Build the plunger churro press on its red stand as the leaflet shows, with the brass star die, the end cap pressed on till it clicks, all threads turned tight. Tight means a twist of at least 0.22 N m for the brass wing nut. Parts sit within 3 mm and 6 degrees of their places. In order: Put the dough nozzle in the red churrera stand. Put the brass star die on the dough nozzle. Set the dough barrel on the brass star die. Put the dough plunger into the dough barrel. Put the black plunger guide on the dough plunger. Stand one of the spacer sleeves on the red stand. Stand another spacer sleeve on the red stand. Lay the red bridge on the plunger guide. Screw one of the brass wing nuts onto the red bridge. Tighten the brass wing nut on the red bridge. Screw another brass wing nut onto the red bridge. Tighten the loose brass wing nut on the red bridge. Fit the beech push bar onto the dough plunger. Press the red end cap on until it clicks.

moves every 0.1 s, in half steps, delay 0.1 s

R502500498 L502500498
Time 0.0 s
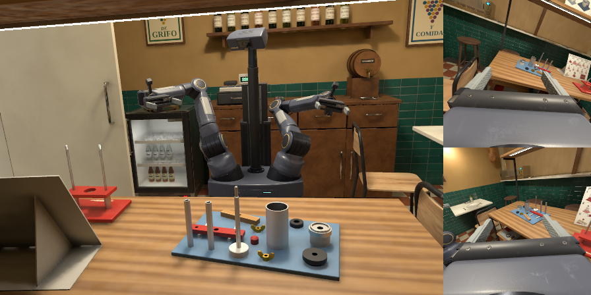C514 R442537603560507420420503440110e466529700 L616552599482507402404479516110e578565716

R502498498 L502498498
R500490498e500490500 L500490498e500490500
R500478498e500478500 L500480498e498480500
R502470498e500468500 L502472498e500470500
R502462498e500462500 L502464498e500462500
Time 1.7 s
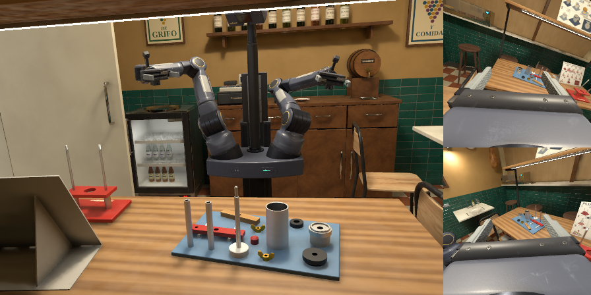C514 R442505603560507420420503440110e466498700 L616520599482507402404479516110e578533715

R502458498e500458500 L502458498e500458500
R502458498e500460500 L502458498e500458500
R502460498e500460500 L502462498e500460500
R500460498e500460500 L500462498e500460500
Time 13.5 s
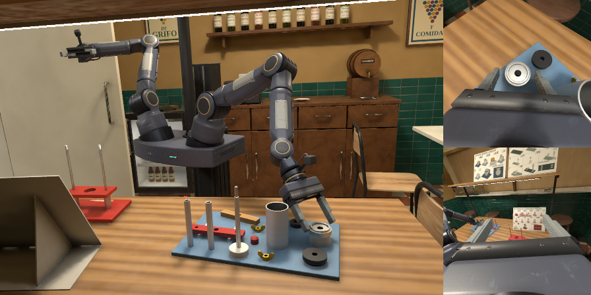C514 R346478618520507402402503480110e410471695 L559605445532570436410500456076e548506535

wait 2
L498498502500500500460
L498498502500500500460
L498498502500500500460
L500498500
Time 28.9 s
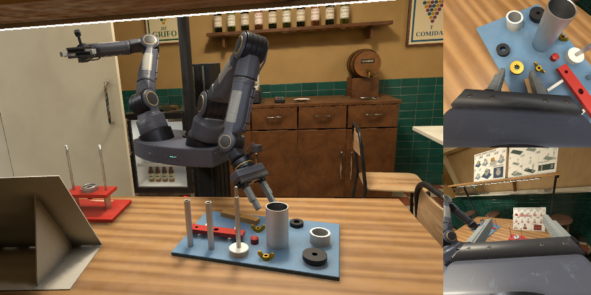C514 R346478618520507402402503480110e410471695 L528604480540573445420500440051e525487529

hold
L498498500
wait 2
L498498500
hold
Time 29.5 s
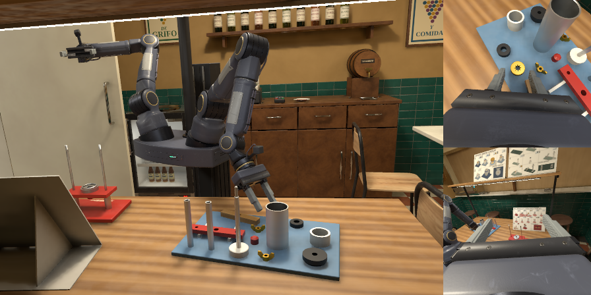C514 R346478618520507402402503480110e410471695 L528604479541573445420500440051e525487529

L498500500
hold
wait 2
L506508494
L511518485
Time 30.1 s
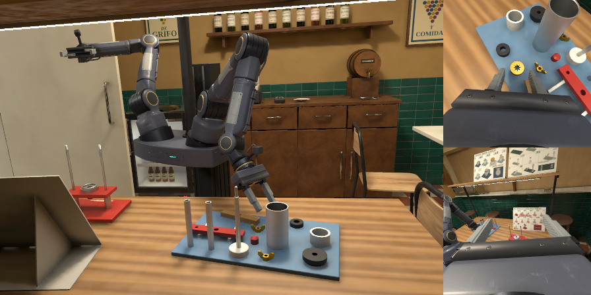C514 R346478618520507402402503480110e410471695 L528604479541573445420500441051e525488528

L516526479
L518528479
L515524483
L511516487
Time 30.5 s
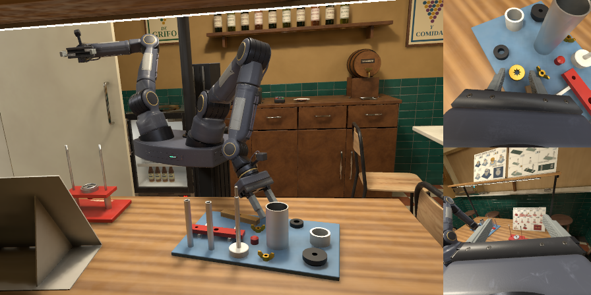C514 R346478618520507402402503480110e410471695 L532610475541573445420500440051e526494525

L506508494
hold
hold
L500500500500500500460
L500500500500500500460
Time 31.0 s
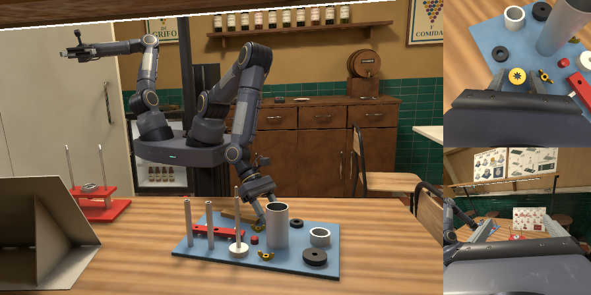C514 R346478618520507402402503480110e410471695 L533612473541573445420500440051e527495524

L500500500500500500460
L500498502500500500460
L500498502500500500490
L500498502500500500490
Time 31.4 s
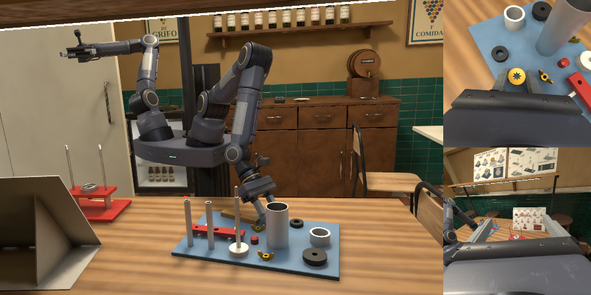C514 R346478618520507402402503480110e410471695 L533612473541573446420500440039e527495524

L500498500500500500490
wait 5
L498484502
L494468500
L476454496500504500500
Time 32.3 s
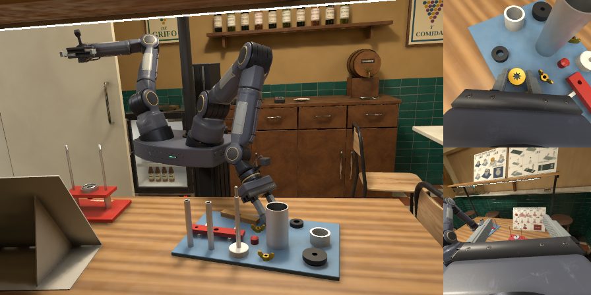C514 R346478618520507402402503480110e410471695 L532610473540573445420500441039e526492526

L453450494500506500500
L425450490498512500500
L403456491500518500500
L391460494500520500500
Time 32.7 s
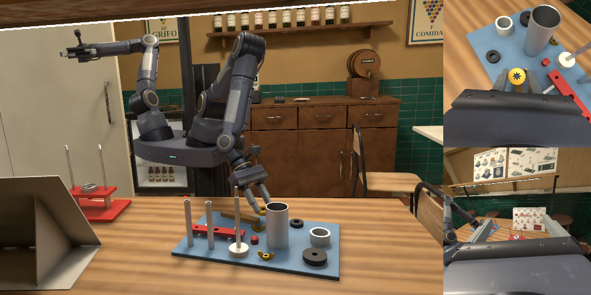C514 R346478618520507402402503480110e410471695 L520600471537573442416500446039e519484528

L386466501500520500500
L388470509500520500500
L391472514500522500500
L391474520500522500500
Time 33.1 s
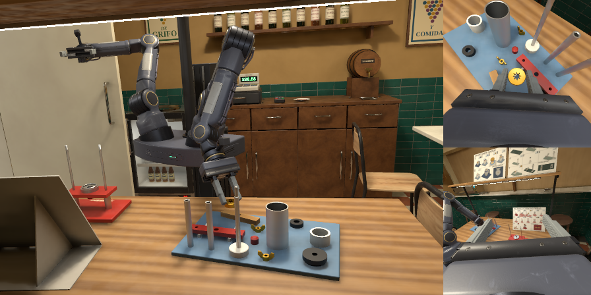C514 R346478618520507402402503480110e410471695 L496593472527573438408500460039e511481528

L390476531500520500500
L389478539500520500500e467496492
L395480544500522500500
L400480552500522502500
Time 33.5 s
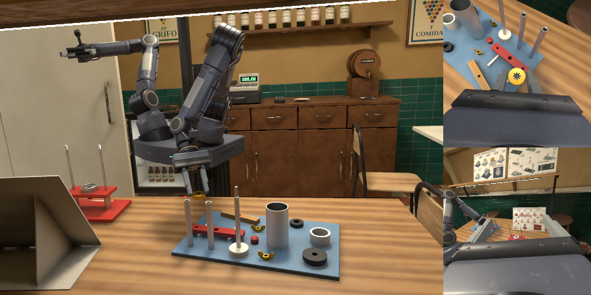C514 R346478618520507402402503481110e410471695 L472588479518573435403500474039e503480527

L400480558500522502500
L402482562500520500500
L405484566500520500500
L407486567500520500500
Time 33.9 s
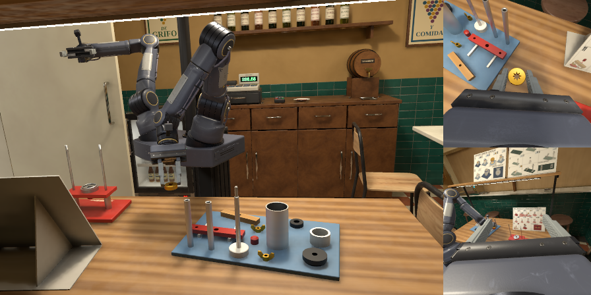C514 R346479618520507402402503480110e410471695 L451584491507573433401500490039e493479526

L407486571500522500500
L409486571500522500500
L407486573500522500500e436510499
L409488571500520500500e434514501
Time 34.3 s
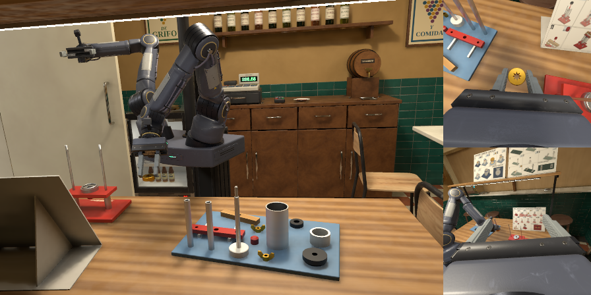C514 R346479618520507402402503481110e410471695 L430581506496573432400501506039e479480526

L407488573500522502500e430512505
L407488571500522502500e429512512
L407490567500520500500e429514514
L402492558500520500500
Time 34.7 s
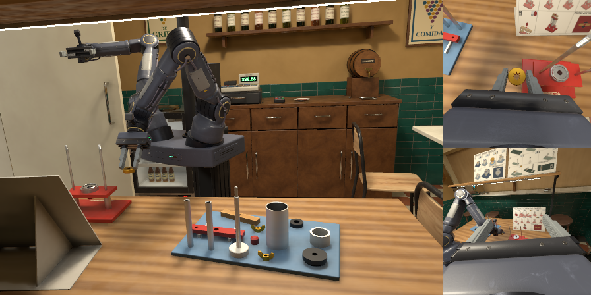C514 R346479618520507402402503481110e410471695 L410579522486573434402500521039e464483528

L397492542500520502500
L403498512500516502500
L412506479500512500500
L434520449
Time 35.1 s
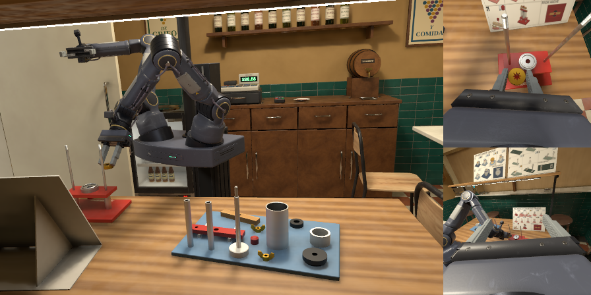C514 R345479618520507402402503481110e410471695 L389579528478574436406501533039e452488530

L455530433500502502500
L478534448
L496530472
L503516490
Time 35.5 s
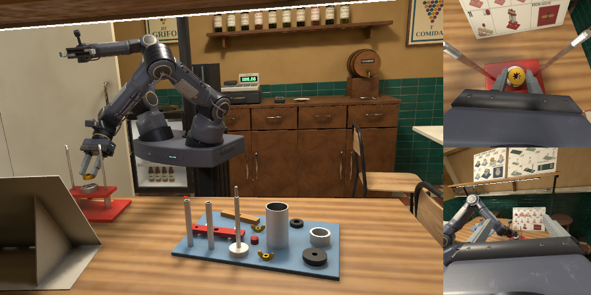C514 R345479618520507402402503480110e410471695 L379585517476574437406500535039e449495527

L504504496
hold
hold
hold
hold
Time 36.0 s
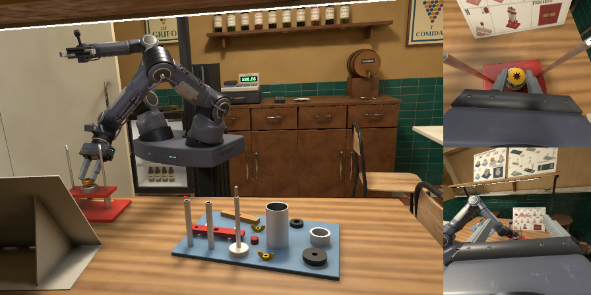C514 R345479618520507402402503480110e410471695 L379587516476574437406500535039e449495527

L506498500
hold
hold
L504496502
hold
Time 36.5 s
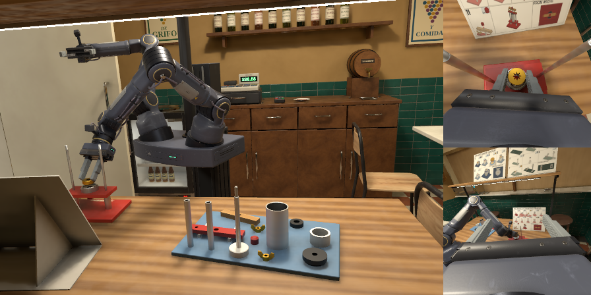C514 R345479618520507402402503480110e410471695 L380587516476574437406500535039e449495526

hold
L502506502
L502514502
L502516502
